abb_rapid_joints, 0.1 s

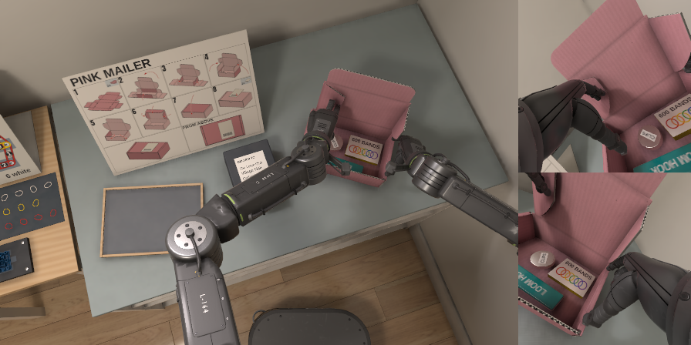R joints 59 40 -79 91 32 -57 84, 597 -151 878, 6 24 -97, 96 -26 -1, 59, tips 13 -9 102, 13 89 104, 5 37 62, -9 33 56, -18 33 50. L joints 65 23 -85 78 16 -39 71, 659 10 923, 33 -19 -92, -89 25 -38, 81, tips 13 11 103, 20 -90 104, 5 -90 105, -9 -34 56, -18 -33 50. Torso joints 772. Base. Camera 236 188 1888, 30 0 -95, 0 -100 0
T_ROB_R: MoveAbsJ [58.6,39.6,-79.2,90.9,32.3,-57.3,83.7], vmax, fine, tool0;
T_ROB_R: g_MoveTo 59.5;
T_ROB_R: Set_thumb [13.3,-9.3,102.2];
T_ROB_R: Set_index [12.8,88.9,103.8];
T_ROB_R: Set_middle [5.2,36.5,62.4];
T_ROB_R: Set_ring [-8.6,33.4,55.8];
T_ROB_R: Set_little [-18.0,33.0,50.2];
T_ROB_L: MoveAbsJ [64.7,22.7,-85.3,77.8,15.8,-38.9,71.4], vmax, fine, tool0;
T_ROB_L: g_MoveTo 80.6;
T_ROB_L: Set_thumb [12.8,10.6,103.2];
T_ROB_L: Set_index [20.5,-89.8,104.1];
T_ROB_L: Set_middle [5.4,-89.6,105.3];
T_ROB_L: Set_ring [-8.6,-33.6,55.7];
T_ROB_L: Set_little [-18.2,-32.6,50.3];
Set_torso [772.5];
Set_base [0.0,0.0,0.0];

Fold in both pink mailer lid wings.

T_ROB_R: MoveAbsJ [58.3,38.7,-79.7,88.4,34.6,-56.5,82.1], vmax, fine, tool0;
T_ROB_R: g_MoveTo 44.6;
T_ROB_R: Set_thumb [10.1,-6.3,102.9];
T_ROB_R: Set_index [12.3,75.1,107.0];
T_ROB_R: Set_middle [5.2,36.5,62.5];
T_ROB_R: Set_ring [-8.2,34.1,55.7];
T_ROB_R: Set_little [-18.0,32.5,50.0];
T_ROB_L: MoveAbsJ [66.6,30.7,-87.7,86.2,23.3,-38.1,70.4], vmax, fine, tool0;
T_ROB_L: Set_index [21.3,-92.2,103.1];
T_ROB_L: Set_ring [-8.7,-33.8,55.0];
T_ROB_L: Set_little [-18.0,-32.5,50.3];
Set_torso [770.5];
Set_base [0.2,0.0,0.0];
